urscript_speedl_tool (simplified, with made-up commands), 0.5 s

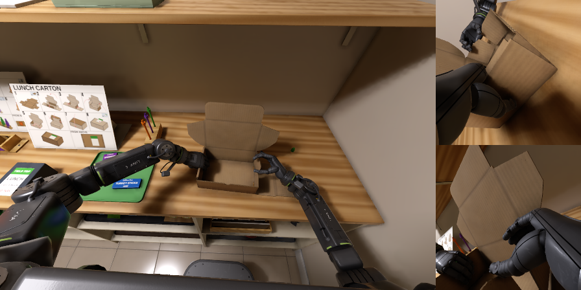R 154 540 356, -99 11 9, 5 -32 95, 38, tips 14 10 105, 18 60 105, 4 62 106, -6 66 104, -32 104 71. L -77 601 370, 11 96 25, -99 8 10, 3, tips 13 -40 103, 17 -55 104, 3 -56 104, -11 -57 102, -23 -59 92. Base. Head 3 50. Camera 631, 0 77 64, 100 0 0

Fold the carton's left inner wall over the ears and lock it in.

right: speedl(in_tool([0.000, 0.000, -0.002, 0.00, 0.00, 0.00]), a=5)
right: rq_move(128)
right: set_thumb([0.000, 0.000, 0.000])
right: set_index([0.000, 0.000, 0.000])
right: set_middle([0.000, 0.000, 0.000])
right: set_ring([0.000, 0.000, 0.000])
right: set_little([0.000, 0.000, 0.000])
left: speedl(in_tool([0.005, 0.007, 0.014, 0.26, 0.00, -0.07]), a=5)
left: rq_move(255)
left: set_thumb([-0.008, 0.040, 0.039])
left: set_index([0.002, -0.028, 0.011])
left: set_middle([0.000, -0.015, 0.004])
left: set_ring([-0.001, -0.004, 0.000])
left: set_little([-0.001, -0.002, 0.000])
set_base([0.000, 0.000, -0.002])
set_head([0.00, 0.00])
